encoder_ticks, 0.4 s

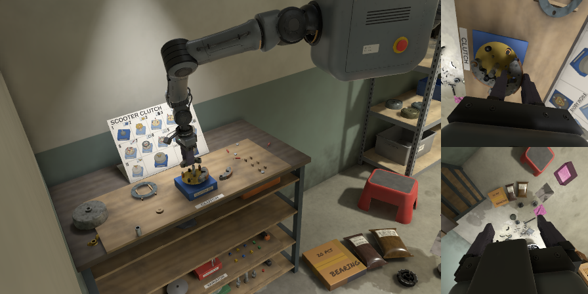R joints -46 124 18 98 -55 18 123, 453 -486 361, 0 0 -100, 0 -100 0, 94. L joints -16 84 -28 91 -46 -7 21, 255 585 130, 0 0 -100, 93 37 0, 32. Torso joints 650. Base. Camera -985 657 899, 85 -15 -50, -21 -98 -7
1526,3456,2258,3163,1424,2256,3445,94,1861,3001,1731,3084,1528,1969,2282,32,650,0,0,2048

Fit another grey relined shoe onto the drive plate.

1525,3457,2259,3163,1424,2256,3445,94,1858,3004,1730,3082,1532,1973,2280,0,650,0,0,2048
